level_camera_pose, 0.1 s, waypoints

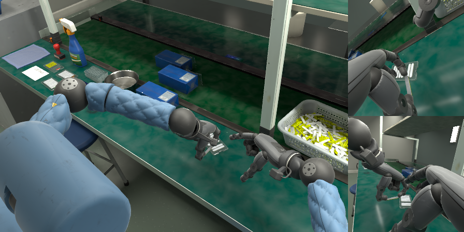R 124 682 631, -63 72 28, -7 -42 91, 70, tips 17 -12 122, 29 106 123, 6 44 75, -13 40 66. L 38 753 734, 0 100 0, -49 0 -87, 24, tips 17 -19 108, 26 -73 109, 6 -45 65, -13 -42 58. Camera 807, -5 64 77, 100 9 0
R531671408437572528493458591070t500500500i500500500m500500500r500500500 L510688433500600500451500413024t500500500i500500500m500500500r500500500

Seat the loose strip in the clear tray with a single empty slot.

R530682416464592513476477594070t500500501 L513689443501600500435500424008t500496498i499504499
